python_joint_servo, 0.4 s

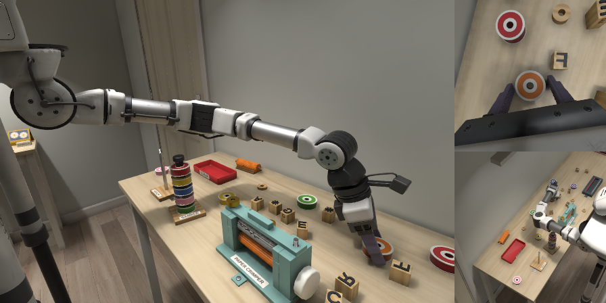R joints 2 76 93 77 111 61 -21, 726 -473 17, 19 -36 -91, -88 -48 1, 69. Torso joints 675. Base. Camera 252 -650 389, 53 79 -32, 81 -58 -8
arm.servo_j([0.036, 1.333, 1.630, 1.340, 1.930, 1.067, -0.368])
arm.gripper.move(0.069)
torso.move(0.675)
base.move(0.000, 0.000, 0.000)

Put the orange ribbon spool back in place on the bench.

arm.servo_j([0.033, 1.337, 1.628, 1.347, 1.928, 1.071, -0.371])
arm.gripper.move(0.050)
